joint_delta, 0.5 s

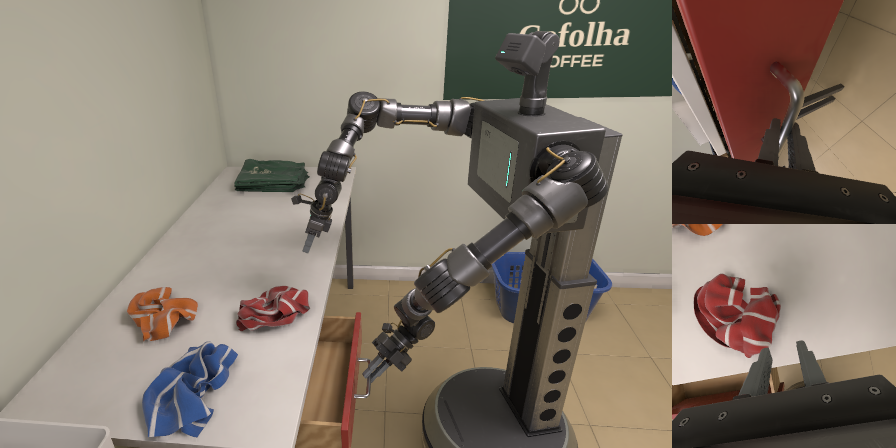R joints 100 11 -125 81 -57 -7 -5, 663 -158 979, 36 -9 -93, -24 -97 0, 34. L joints 56 6 -130 73 -35 -75 -117, 530 165 711, 76 27 -59, -64 17 -75, 12. Torso joints 826. Base. Camera 721 1139 1723, -10 -88 -46, -99 14 -4

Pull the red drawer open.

R502501501507498496505500 L468537522578463410522488
